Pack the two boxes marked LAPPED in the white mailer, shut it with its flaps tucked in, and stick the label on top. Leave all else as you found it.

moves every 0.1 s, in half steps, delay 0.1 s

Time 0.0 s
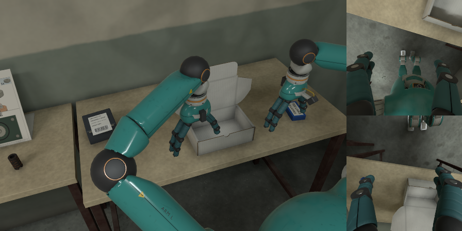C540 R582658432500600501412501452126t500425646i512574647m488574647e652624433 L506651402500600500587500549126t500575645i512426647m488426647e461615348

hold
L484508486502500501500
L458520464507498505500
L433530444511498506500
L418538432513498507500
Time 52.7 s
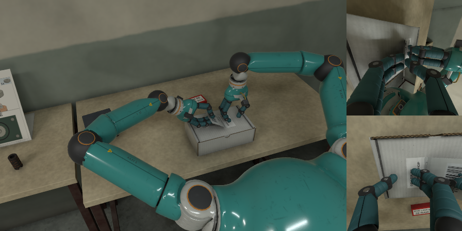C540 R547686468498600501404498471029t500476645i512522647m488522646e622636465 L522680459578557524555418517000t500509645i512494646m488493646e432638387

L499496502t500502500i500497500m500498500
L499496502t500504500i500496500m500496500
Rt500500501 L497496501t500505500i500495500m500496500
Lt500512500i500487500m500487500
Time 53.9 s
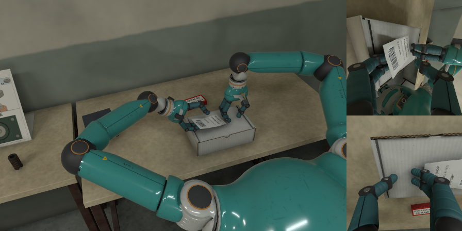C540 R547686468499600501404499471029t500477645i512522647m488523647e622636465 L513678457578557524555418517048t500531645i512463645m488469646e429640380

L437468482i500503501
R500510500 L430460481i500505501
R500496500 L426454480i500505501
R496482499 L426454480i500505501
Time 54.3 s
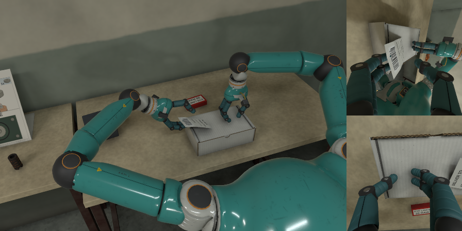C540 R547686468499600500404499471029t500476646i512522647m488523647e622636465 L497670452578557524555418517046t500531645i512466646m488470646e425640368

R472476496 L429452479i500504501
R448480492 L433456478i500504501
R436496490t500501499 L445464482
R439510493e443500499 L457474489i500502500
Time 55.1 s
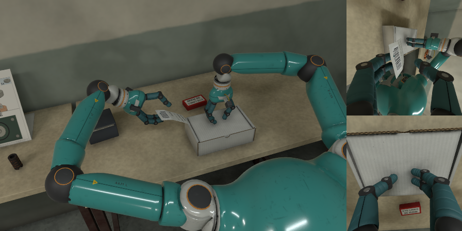C540 R533686466498600500404498471028t500477645i512522647m488523647e608635465 L480658446578557524555418516043t500531645i512472647m488470646e425640360

R500496500t500499501 Li500499499
R498482499
R491476488 Li500498500
R483480477
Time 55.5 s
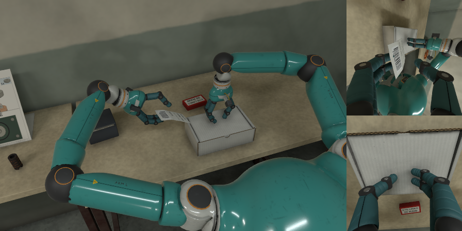C540 R532684466498600500404498471029t500476646i512522647m488523647e608635465 L480659447578557524555418517043t500531645i512471646m488470646e425641360

R480496472
R482510474
R489520483
R496524494
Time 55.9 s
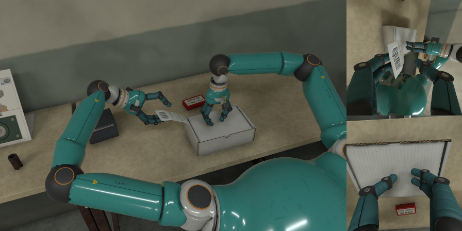C540 R528683460498600500404498471029t500476646i512522647m488523647e604633464 L480659447578557524555418517044t500531645i512470646m488470646e425640360

R500520500 Li500500501
R500514500
hold
hold
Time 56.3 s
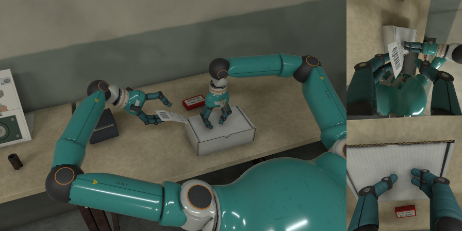C540 R528686460498600500404498471029t500477645i512522647m488523647e604635464 L480659446578557524555418516044t500531645i512470647m488470646e425640360

hold
hold
R500484500t500490500i500509500m500508500e501490496 Li500500499
R502456501t500479500i500517500m500516500e503476491
R516432504t500483500i500515500m500515500e513466488
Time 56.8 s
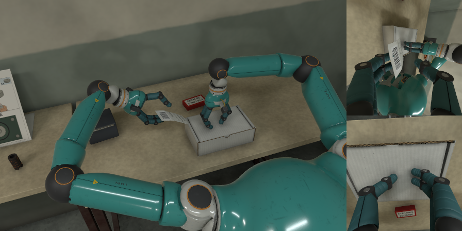C540 R528685460499600500404499471033t500474646i512524647m488524647e603634464 L480659447578557524555418517044t500531645i512470647m488470646e425641360

R536428506t500492500e531468490
R568444512e561478494
R596466515t500501500e590492498
R612478519e604500495
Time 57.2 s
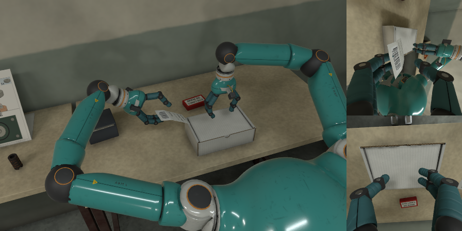C540 R536671461498600500404498471062t500459646i512539647m488538647e611628462 L480659446579557524555418516044t500531645i512470646m488470646e425640360

R614478520e604502488
R612480519e602506481
R608480518e598508476
R605482516e589510472
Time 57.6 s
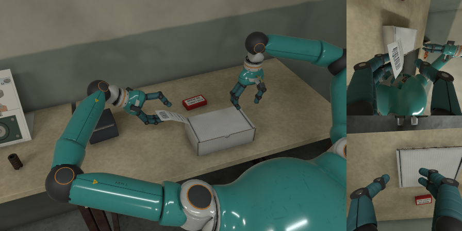C540 R560667465497600500404497471062t500459646i512539647m488539647e633628460 L480659447579557524555418517044t500531645i512470646m488470646e425640360

R598482516e579508469 Li500501501
R581486512
R559490508
R530496506
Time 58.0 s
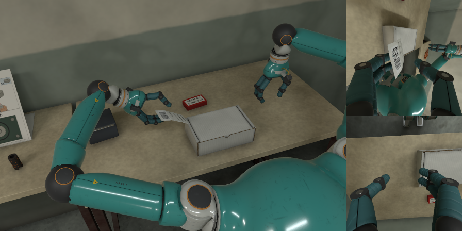C540 R581663468497600499404497471062t500459646i512539647m488539647e651630453 L480659447579557524555418517044t500531645i512470647m488470646e425641360

hold
R500500500
Li500500499
hold
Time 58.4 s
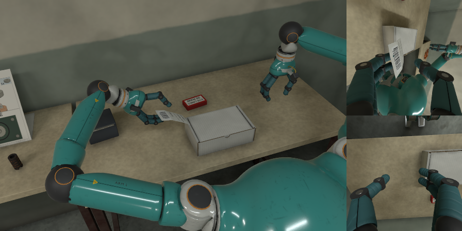C540 R585662469498600499404498471062t500459646i512539647m488539647e653631452 L480659447579557524555418517043t500531645i512471647m488470646e425641360

R497500501500496500500t500504500i500496500m500496500 L504500501i500499499
R481502500500480500500t500512500i500488500m500488500 L529504508i500499500e503492510
R465506498500462500500t500512500i500488500m500488500 L560506517e506486524
R454508498502452501500t500512500i500488500m500488500 L579506524
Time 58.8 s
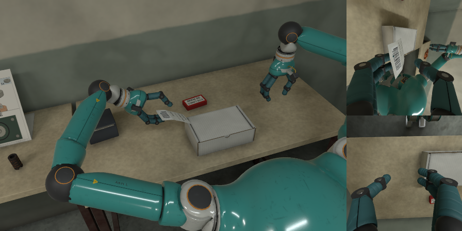C540 R583662469498600499406498465054t500464646i512535647m488535647e652631453 L482659447579557524555418517044t500531645i512470646m488470646e425640361

R449508499502446501500t500505499i500496499m500496499 L584508526
R448508496500444500500t500514496i500489497m500489497 L588508527
R448510496500444500500t500504499i500497499m500497499e455500520 L588508527
R448508496499446502500t500512497i500490498m500490498e457494514 L588508527
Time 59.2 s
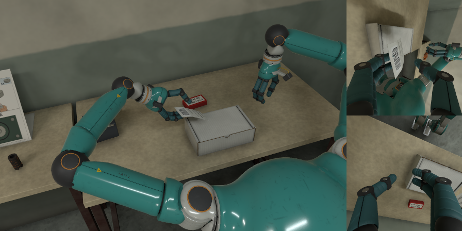C540 R573664469499600499426498433029t500477644i512523646m488523646e643632458 L500661453578557524555418517044t500531645i512470646m488470646e427637370

R448508496499446502500t500496502i500502502m500502502e454486509 L587508525
R448508496500444500500e454490509 L579516522
R448508496502444501500 L567522520
R448508498501446503500i500502500m500502500 L542532513
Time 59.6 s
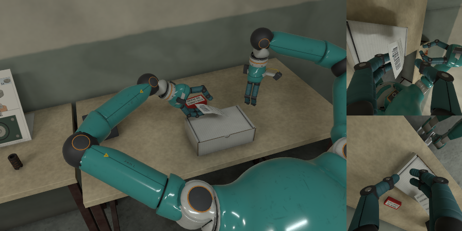C540 R562666468500600498459498409024t500479645i512520646m488520646e633630461 L518663458578557524555418517044t500531645i512470646m488470646e431634383

R448508498499446502500 L520542505
R448508496500444500500e452494504 L500546500
R448510496502446501500e456488499 L491546497
R453512496502450501500e457496502 L488544498
